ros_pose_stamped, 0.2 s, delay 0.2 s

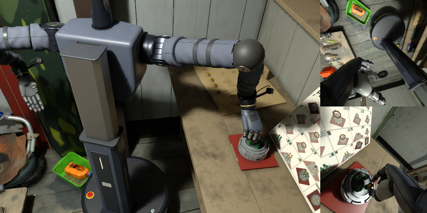R 30 -606 898, 1 0 -100, -88 -47 -1, 9, tips 15 30 124, 15 64 126, 6 44 74, -10 41 65, -21 39 59. L 11 377 912, -63 -77 -9, -1 -11 99, 96, tips 15 12 123, 21 -106 124, 4 -106 125, -13 -107 122, -28 -104 102. Base. Camera -802 -437 1798, 70 19 -69, 25 -97 -1
right_pose: {position: {x: 0.0298, y: -0.6058, z: 0.8980}, orientation: {x: -0.859, y: 0.513, z: -0.001, w: 0.003}}
right_gripper: {position: 0.0092}
right_thumb: {thumb_x: 0.0152, thumb_y: 0.0298, thumb_z: 0.1240}
right_index: {index_x: 0.0150, index_y: 0.0642, index_z: 0.1255}
right_middle: {middle_x: 0.0064, middle_y: 0.0439, middle_z: 0.0739}
right_ring: {ring_x: -0.0102, ring_y: 0.0407, ring_z: 0.0654}
right_little: {little_x: -0.0212, little_y: 0.0394, little_z: 0.0592}
left_pose: {position: {x: 0.0106, y: 0.3770, z: 0.9116}, orientation: {x: 0.703, y: -0.226, z: -0.243, w: 0.629}}
left_gripper: {position: 0.0960}
left_thumb: {thumb_x: 0.0151, thumb_y: 0.0120, thumb_z: 0.1231}
left_index: {index_x: 0.0211, index_y: -0.1057, index_z: 0.1242}
left_middle: {middle_x: 0.0040, middle_y: -0.1062, middle_z: 0.1253}
left_ring: {ring_x: -0.0125, ring_y: -0.1069, ring_z: 0.1215}
left_little: {little_x: -0.0281, little_y: -0.1044, little_z: 0.1022}
base: {forward: 0.0000, left: 0.0000, turn_left: 0.000}

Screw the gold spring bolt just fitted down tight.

right_pose: {position: {x: 0.0308, y: -0.6069, z: 0.8971}, orientation: {x: -0.858, y: 0.513, z: -0.003, w: 0.003}}
right_gripper: {position: 0.0032}
right_thumb: {thumb_x: 0.0152, thumb_y: 0.0338, thumb_z: 0.1240}
right_index: {index_x: 0.0160, index_y: 0.0592, index_z: 0.1255}
right_middle: {middle_x: 0.0063, middle_y: 0.0440, middle_z: 0.0736}
right_ring: {ring_x: -0.0103, ring_y: 0.0408, ring_z: 0.0656}
right_little: {little_x: -0.0216, little_y: 0.0395, little_z: 0.0587}
left_pose: {position: {x: 0.0111, y: 0.3765, z: 0.9118}, orientation: {x: 0.703, y: -0.226, z: -0.244, w: 0.629}}
